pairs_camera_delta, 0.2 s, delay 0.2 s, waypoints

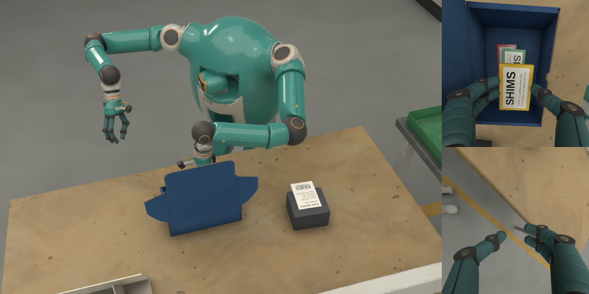R -384 -36 1810, 6 95 32, -49 30 -81, 29, tips 0 -24 145, 12 22 146, -12 22 147. L -63 129 1623, -4 74 67, -25 -66 71, 50, tips 0 34 145, 12 -33 147, -12 -33 147. Base. Camera 2180, -5 -72 -69

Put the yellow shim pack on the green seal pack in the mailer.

R: position x=+0 y=+0 z=+0 rotation rx=-0.1 ry=+0.0 rz=+0.0 grip=+1 thumb thumb_x=+0 thumb_y=+0 thumb_z=+0 index index_x=+0 index_y=+0 index_z=+0 middle middle_x=+0 middle_y=+0 middle_z=+0 | L: position x=-7 y=+43 z=+28 rotation rx=+0.4 ry=+1.0 rz=+0.2 grip=-14 thumb thumb_x=+0 thumb_y=-11 thumb_z=-2 index index_x=+0 index_y=+9 index_z=-2 middle middle_x=+0 middle_y=+9 middle_z=-1 | base forward=+0 left=+0 turn_left=+0.0
